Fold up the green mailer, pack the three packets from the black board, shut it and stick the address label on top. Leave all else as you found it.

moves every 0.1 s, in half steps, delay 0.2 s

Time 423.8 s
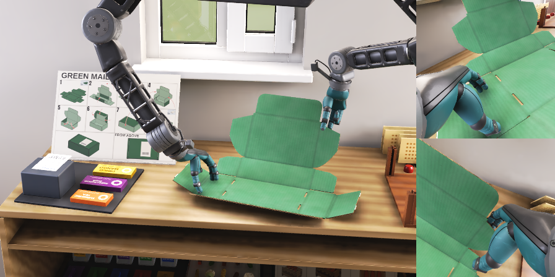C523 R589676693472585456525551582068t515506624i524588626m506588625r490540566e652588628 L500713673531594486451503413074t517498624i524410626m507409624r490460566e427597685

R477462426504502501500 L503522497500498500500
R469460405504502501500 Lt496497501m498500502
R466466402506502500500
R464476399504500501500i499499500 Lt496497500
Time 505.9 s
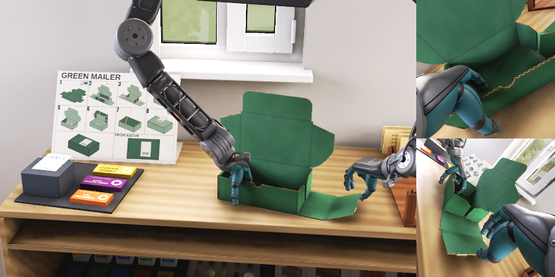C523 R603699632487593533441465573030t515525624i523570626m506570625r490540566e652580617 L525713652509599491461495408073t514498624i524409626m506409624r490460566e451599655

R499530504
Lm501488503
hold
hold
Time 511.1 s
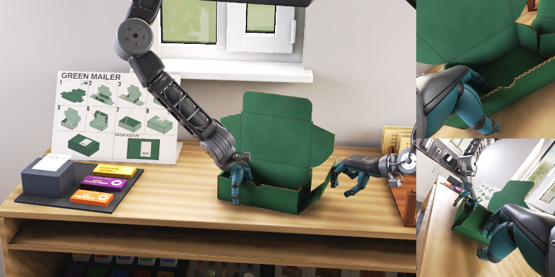C523 R591697635461588529429452552026t515526624i524567626m506567625r490540566e656585632 L525713653509599491461496408073t514498624i524409626m506410625r490460566e452599655

R452492521510500512500
R457496519510500512500e481532520
R459500519510500512500
R464504521509500511500
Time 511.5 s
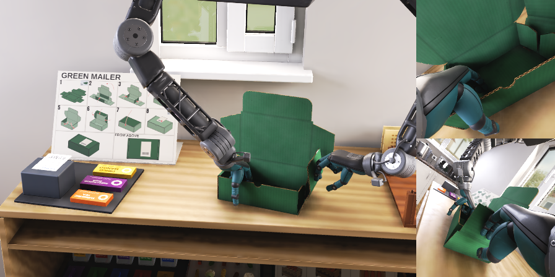C523 R582695639456583533433445549026t515526624i524567626m506567625r490540566e654589633 L525713653509599491461496408073t514498624i524409626m506410625r490460566e451599655

R469508515 Lm502488503
R473510513499500499500
R479512510491500489500i501504501
R486518509487500482500i501505501
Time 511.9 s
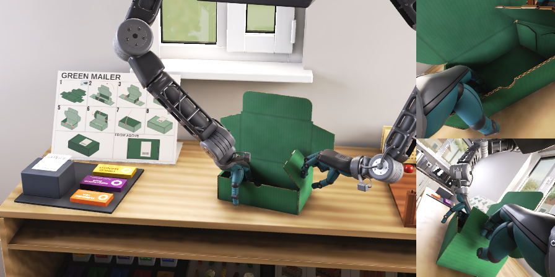C523 R572695643449577538438436545025t515526624i523564625m506567625r490540566e649595636 L525713653509599492461496408073t514498624i524409626m506410625r490460566e451600655

R497522506482500475500i501504501
R502522504481500474500i500501500
R506514503487500482500i500499500
Rm500497500
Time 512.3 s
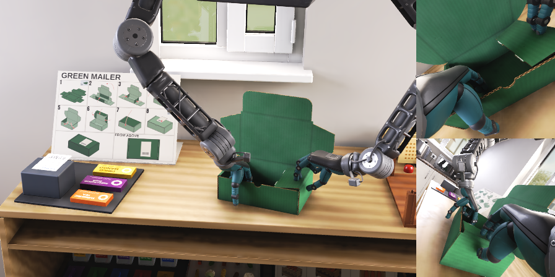C523 R569698644458585531432448551028t515526624i524568626m506569625r490540566e650593636 L525713653509599492461496408073t514498624i524409626m506410625r490460566e451600655

Rm500496500
Rm500496499
Rm500495499
R503504500497500497500m499495499
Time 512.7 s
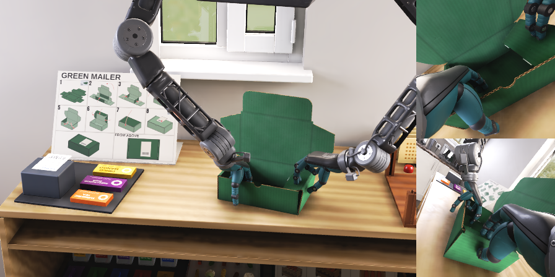C523 R569699644464589527428455553028t515526624i524568626m507570626r490540566e651592635 L525713653509599492461496408073t514498624i524409626m507410624r490460566e451600655

R499506504491498486500
R493510510484498476500m499495499 Lm501489504
R495512511480498472500t500501500
R497514511480496472500
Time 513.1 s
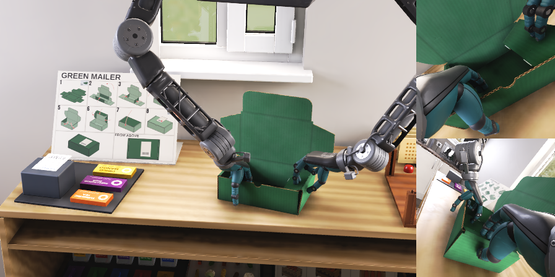C523 R568700644467591524426459554028t515526624i524567626m506568625r490540566e652591634 L525713653509599491461496408073t514498624i524409626m507410625r490460566e451600655

R500514508481494474500 Lm501488503
R503512506484494474500
R506508503487494479500
R504504501490494485500m500498500
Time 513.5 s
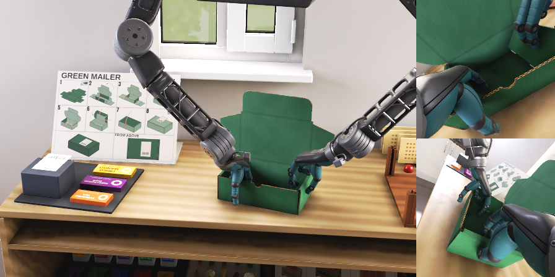C523 R567702646486598510419483555027t515526624i524567626m506567625r490540566e652589629 L525713653509599492461496408073t514498624i524409626m506411625r490460566e451600655

R502504504493494485500m501498500 Lm501488503
R500506503493494485500
R503510503488492480500m501499500
R506510500485490478500
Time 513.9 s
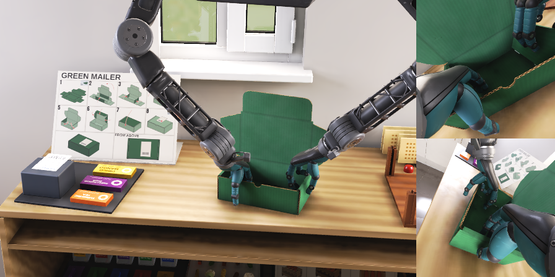C523 R567703646499600502415498553026t515526624i524567626m506566625r490540566e649588624 L525713652509599491461496408073t514498624i524409626m506410625r490460566e451600655

R507506498490492485500
R506502497496498493500m499500500
hold
R504502498
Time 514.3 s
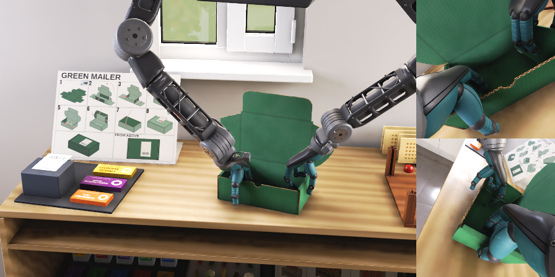C523 R568705647511599495413512547026t515526624i524567626m507566625r490540566e651592634 L525713653509599492461496408073t514498624i524409626m506410625r490460566e451600655

Rt500505500i500494500 Lm501487503
Rm500499500
Rt500505500i500494500m501500500
Rt500504500i499499499
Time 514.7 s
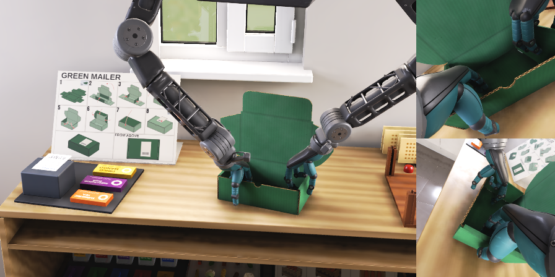C523 R568705646512599494413514547023t515528624i524566626m506567625r490540566e651592634 L525713653509599491461496408073t514498624i524409626m506410625r490460566e451600655

Rt500504500i499500499
Rt500504500
Rt501508497i499491498m499495498
Rt503522491i498483495m499488495r500500497
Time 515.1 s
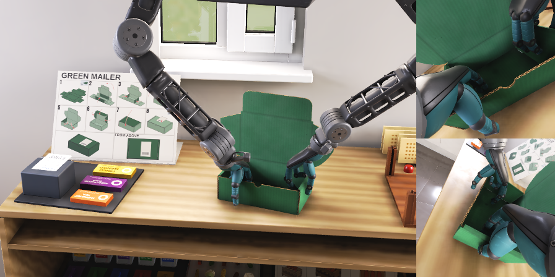C523 R568705646512599494413514547019t515533625i524566626m507568625r490540566e651592634 L525713653509599491461496408073t514498624i524409626m506410625r490460566e451600655

Rt505534483i497477492m499481492
Rt505535481i497480492r500500497
Rt504533482i498486494m499491497r500500497 Lm501486503
Rt504534482
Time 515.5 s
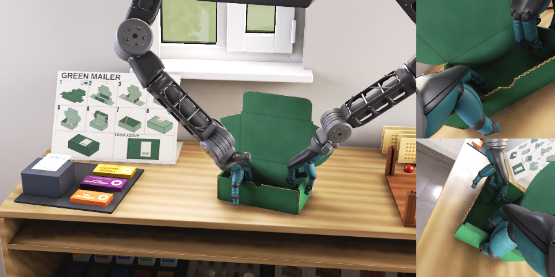C523 R568705646513599494413514547004t515538623i523556624m506558621r490541563e651592634 L525713653509599492461496408073t514498624i524409626m506410625r490460566e451600655

R500500503500500503500i497486494r500500497
R500498503502500507500t505533482r500501497
R501498501506500511500
R503496503507500513500
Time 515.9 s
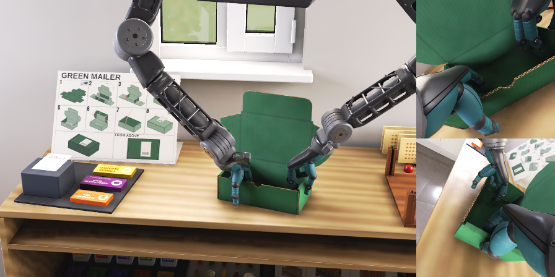C523 R568705646512599494413513547004t515539623i523557624m506558622r490541559e651592634 L525713652509599492461496408073t514498624i524409626m506410625r490460566e451599655

R503496503507500513500t505532482i499484493r500501498 Lm502486503
R502494504507502513500
R497492503507500513500m500489495
R486490509507500515500e464486430
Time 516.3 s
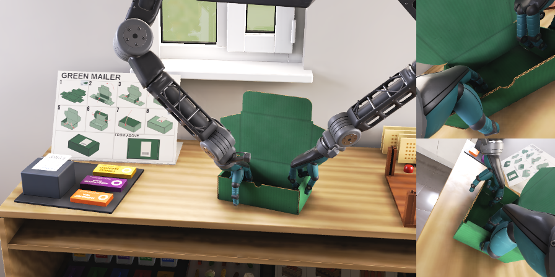C523 R569705646503600499412503547003t515540622i524557624m506559623r490543557e651590629 L525713652509599492461496408073t514498624i524409626m506409625r490460566e451600655

R492490506506500514500
R503494491i496487494m499491495e453478425 Lm503487503
R504496493e476488461
R503496494500500500500e494494489
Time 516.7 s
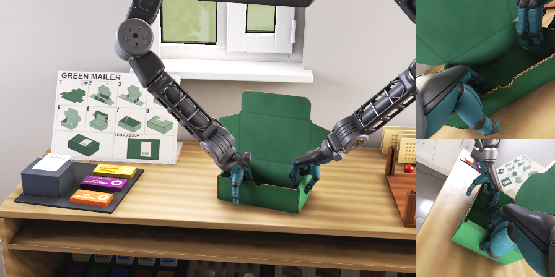C523 R569704646494600503412493547003t515539623i525556624m506558623r490543556e644586615 L525713652509599492461496408074t514498624i524409626m506409625r490460566e451599655

Rt505534482i495482493m499486494e501498499
Re501498499
Re503498500
Ri497480491m501485493e504498501
